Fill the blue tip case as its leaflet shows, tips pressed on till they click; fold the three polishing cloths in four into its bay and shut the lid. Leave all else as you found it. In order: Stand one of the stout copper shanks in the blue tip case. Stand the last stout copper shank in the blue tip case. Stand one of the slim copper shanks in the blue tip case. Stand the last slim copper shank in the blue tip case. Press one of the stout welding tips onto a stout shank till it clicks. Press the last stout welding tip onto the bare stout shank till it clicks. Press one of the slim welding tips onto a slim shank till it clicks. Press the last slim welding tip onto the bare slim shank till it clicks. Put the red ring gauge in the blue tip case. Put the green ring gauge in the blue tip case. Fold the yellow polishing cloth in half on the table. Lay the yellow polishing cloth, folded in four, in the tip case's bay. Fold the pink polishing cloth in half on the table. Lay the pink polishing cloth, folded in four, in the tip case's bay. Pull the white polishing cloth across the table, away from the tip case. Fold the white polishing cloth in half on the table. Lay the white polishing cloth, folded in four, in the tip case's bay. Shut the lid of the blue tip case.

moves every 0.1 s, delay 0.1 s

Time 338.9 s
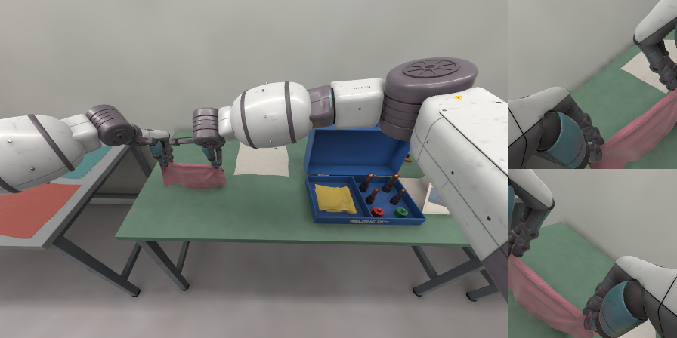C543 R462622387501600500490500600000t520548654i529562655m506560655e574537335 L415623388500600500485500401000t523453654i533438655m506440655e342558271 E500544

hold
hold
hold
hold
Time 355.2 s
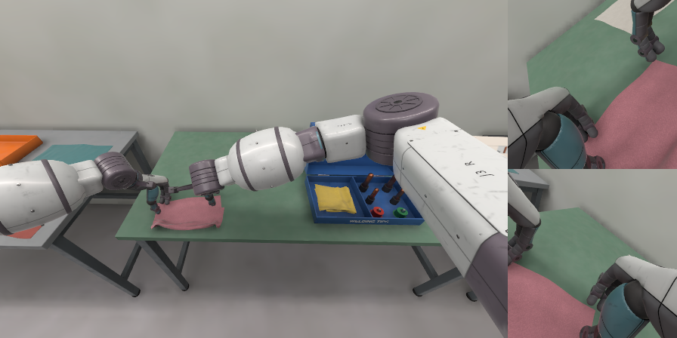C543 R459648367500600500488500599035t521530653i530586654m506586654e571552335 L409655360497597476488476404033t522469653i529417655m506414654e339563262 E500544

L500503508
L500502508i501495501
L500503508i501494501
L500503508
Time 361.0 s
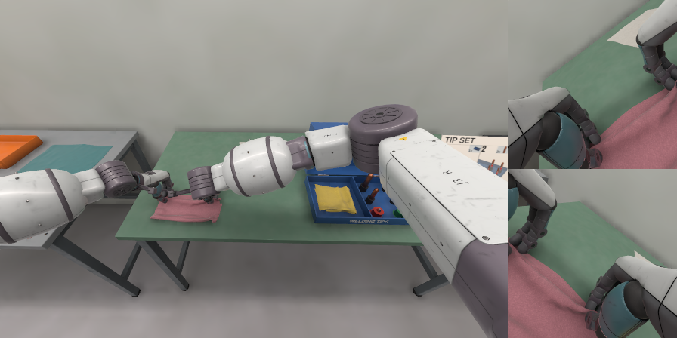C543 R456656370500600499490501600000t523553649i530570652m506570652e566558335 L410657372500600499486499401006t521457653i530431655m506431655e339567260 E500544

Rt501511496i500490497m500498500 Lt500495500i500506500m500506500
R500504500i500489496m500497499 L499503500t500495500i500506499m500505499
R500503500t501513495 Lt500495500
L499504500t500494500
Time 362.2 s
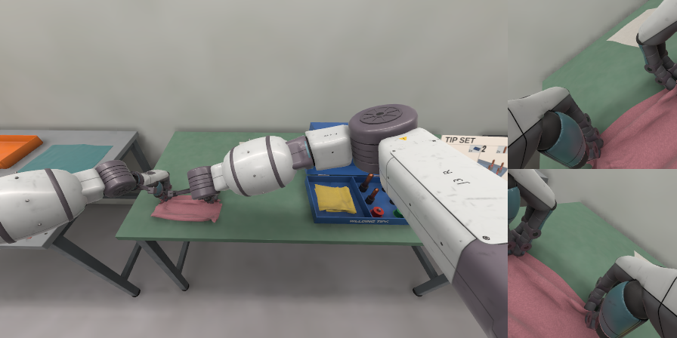C543 R456656370500600499490501600000t522553650i530569653m506566652e566558335 L409657372500600499486499401000t521449653i532439654m506442653e339567260 E500544

Rt502515494 L499503500
Rt502516494i499487495m500496499
R501503500
hold
Rt502517493i500486495
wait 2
Rm500496498
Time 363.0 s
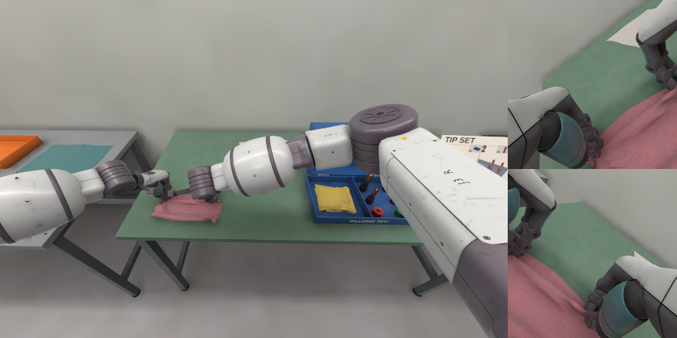C543 R456656369500600499490501600000t522552651i530568654m506565653e566558335 L409657372500600499486499401000t522449653i532439654m506442653e339567260 E500544

L500504500
hold
hold
L499503500
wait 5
R500502500 L500502500
R500500500 L500500500
R500496501 L499496501
R501491501 L499491501
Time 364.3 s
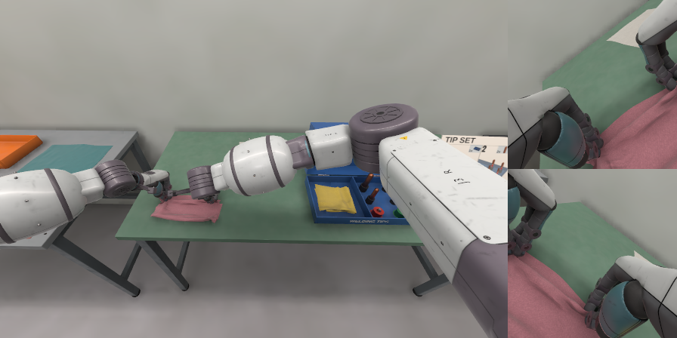C543 R456656369500600499490501600000t522552651i530568654m506565653e567558335 L409656372500600498486498401000t521448653i533439655m506443653e339566259 E500544

R501486500 L500487500t503478491
R500485499 L500485499
R500484500500499500500 L500485500
R500485500 L500485500501501500500
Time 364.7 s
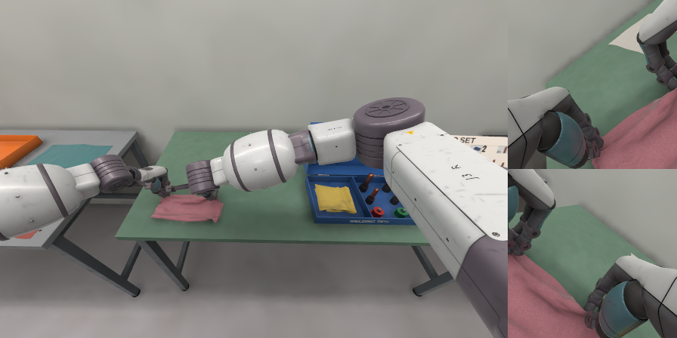C543 R456649369500600499490501599000t522552651i530568654m506565653e568554335 L409650372500600499486499401000t521448653i533439655m506444652e338564258 E500544

R500486500 L500487500t500502500i497497500m500491502
R500489500 L500489500
R500492501 L500492500
R500495500 L500495500t502483494i499512495m500502499
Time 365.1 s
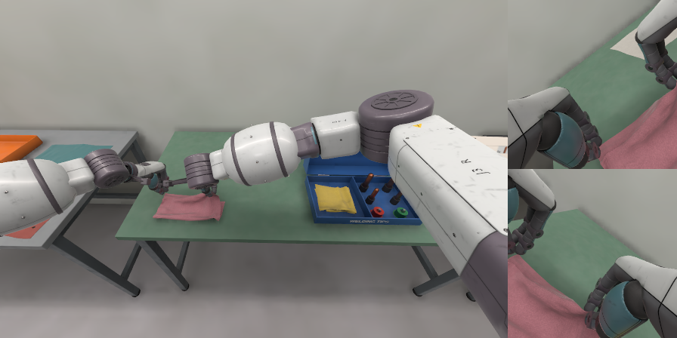C543 R456644369500600499489501599000t522552651i530568654m506565653e569551335 L409645372500600500485500401000t521450653i530435655m506437654e337563257 E500544

R500498500501500500500 Lt502485495i499510496m500504498
Lt502494498i500504498m500502499
Lt501499499i500501499m500499500
L500500500
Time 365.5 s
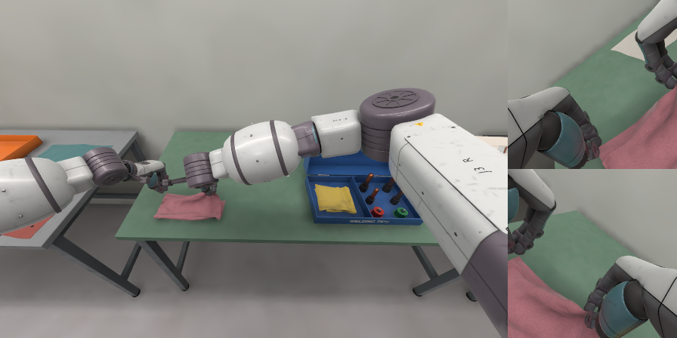C543 R456643369500600500489500599000t522552651i530568654m506565653e569550335 L409644372500600500485500401000t520448652i530435654m506437654e337562257 E500544

Lt501499500
R500499498 L500499501t501505501i500496501m500494501
R500498496 Lt501516501i501486501m500483502
R501495493 L499498501t501521501i501482501m500479501
R501493490 L499497500t500519500i499481500m500483500
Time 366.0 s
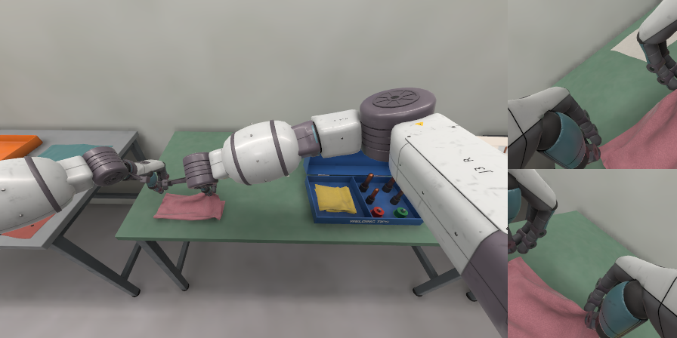C543 R456643369500600500489500599000t522552651i530568654m506565653e569550335 L409644372500600500485500401003t521454653i531431655m506430655e337562257 E500544

R501490488 L498496501500501500500m500490499
R500490485 L499496501t500504500
R500490485 L498496502500501500500
R500491484 L499496502
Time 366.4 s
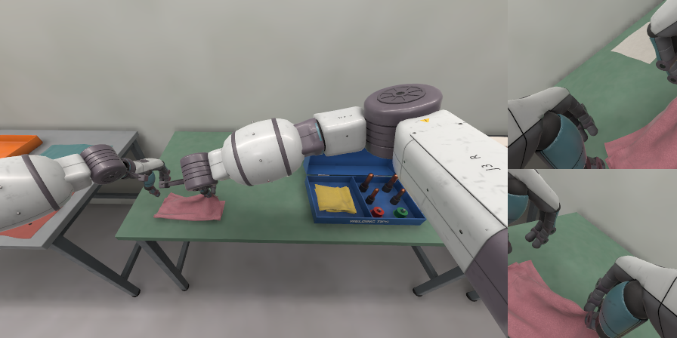C543 R457639363500600500489500599000t522552651i530568654m506565653e570548335 L409642373500600500484500401040t521472653i530412655m506412654e337562257 E500544

R500492484 L498495502500501500500
R500493483 L499495501
R500495482 L499495501500501500500
R501496482 L499495501
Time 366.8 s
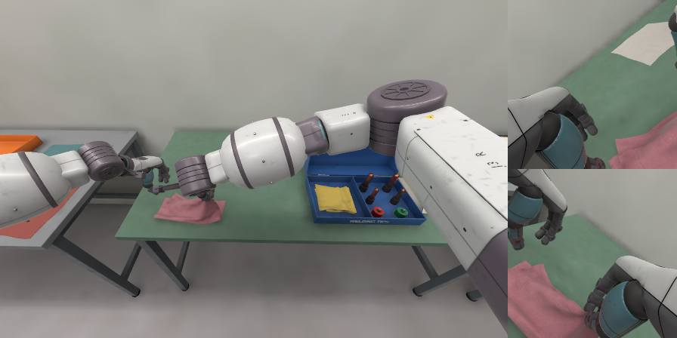C543 R457635356500600500489500599000t522552651i530568654m506565653e571546335 L408640373500600500483500401040t521472653i530412655m506412654e337561257 E500544

R501497481 L498495502500501500500
R501497482 L499495502
R500498482 L499496502500501500500
R500498482 L499496502
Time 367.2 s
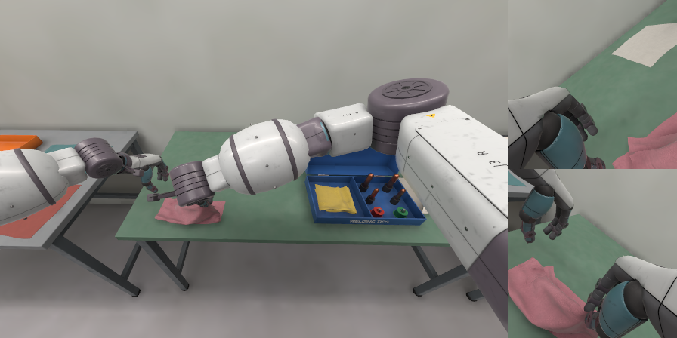C543 R457634349500600500489500599000t522552651i530568654m506565653e571546335 L408638374500600500482500402040t521472653i530412655m506412654e337560257 E500544

R501499481 L499495502500501500500
R501500481 L499495501500501500500
R501500483 L499496501
R501500485 L499497501500501500500
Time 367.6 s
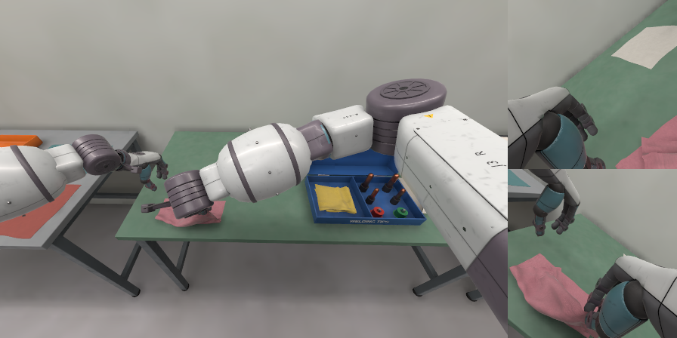C543 R458634340500600500489500599000t522552651i530568654m506565653e570546336 L407636375500600500481500402040t521472653i530412655m506412654e336560257 E500544

R501500490 L499497501
R500501494
hold
hold
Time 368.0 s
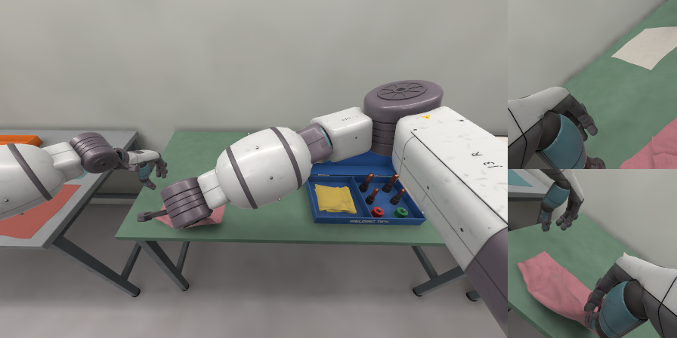C543 R458634336500600500489500599000t522552651i530568654m506565653e569547336 L407635375500600500480500402040t521472653i530412655m506412654e336559257 E500544

hold
R501500499 L501501499t500502500i500498500m500498501
R502502497 L502502498t500504500i500496500m500496501
R504504495 L503504496m500496500
R506506493500501500500 L504507493500499500500
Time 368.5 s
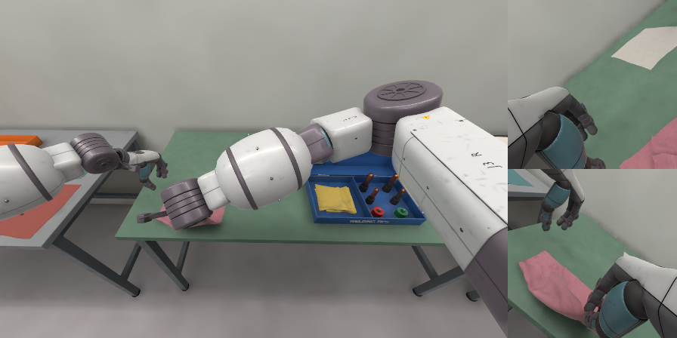C543 R459634335500600500489500599000t522552651i530568654m506565653e570547336 L407636374500600500480500402045t521474653i530409655m506409655e336560257 E500544

R507508491 L505509491
R508509489 L505510490500498500500
R508510489 L505509490e500500499
R508511490 L506510490500499500500e499499498
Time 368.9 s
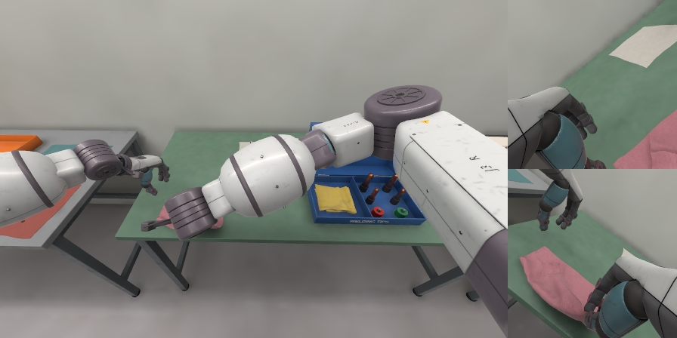C543 R461637332500600500490500600000t522552651i530568654m506565653e571549335 L409639371500600500482500402048t521476653i530408655m506407654e336560256 E500544

R508511490 L506510490500499500500
R507511490 L506510490499498500500
R507512491 L506510490
R507512492 L506510490499499500500
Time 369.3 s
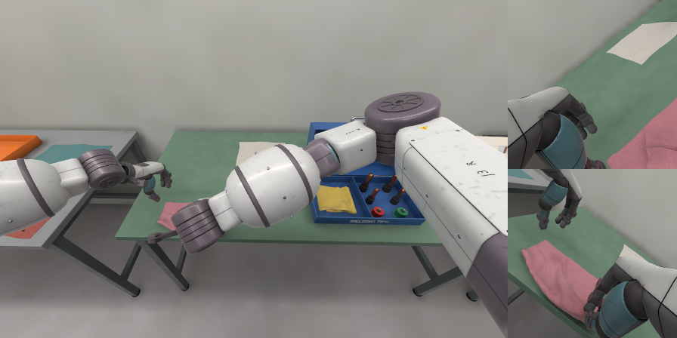C543 R465642328500600500490500600000t522552651i530568654m506565653e572552335 L411643367500600499484499401048t521476653i530408655m506407654e336561255 E500544

R507511492 L505509491500499500500
R505509493 L505508492500499500500
R504507495 L503506494500499500500
R502505497 L502504497
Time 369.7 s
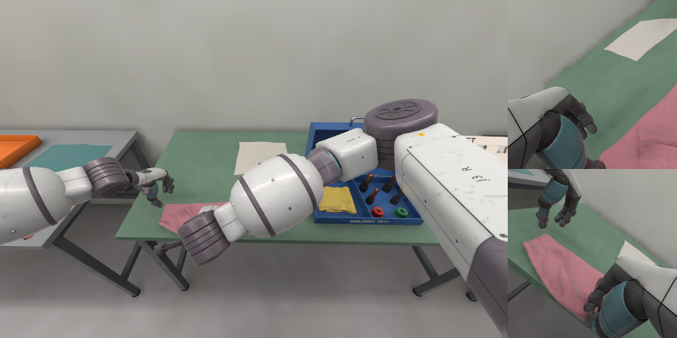C543 R467647324500600500490500600000t522552651i530568654m506565653e574556334 L414647363500600499485499401048t521476653i530408655m506407654e336562254 E500544

R501502499
hold
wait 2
L500501499t501497500i500503500m500504500
L501502497500499500500t501495499i500504499m500501500
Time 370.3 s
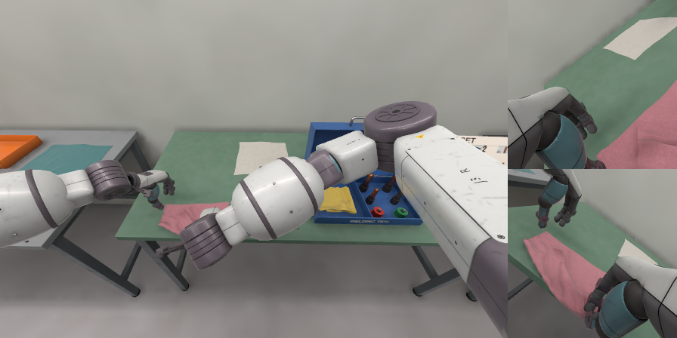C543 R468647324500600500490500600000t522552651i530568654m506565653e574556334 L414648362500600499486499401048t521476653i530408655m506407654e336563254 E500544

L502505495t500498500i500503500m500501500
L502507493500498500500i500501500m500501500
L503510491t500501500
L503511490500498500500
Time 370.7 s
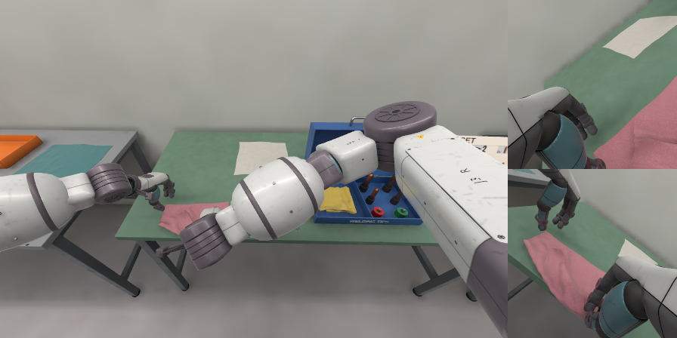C543 R468647324500600500490500600000t522552651i530568654m506565653e574556334 L415649360500600499488499401042t521473653i530411655m506409654e336563253 E500544

L503510491500498500500
L502508492500498500500
L502506494499498500500
L501503497
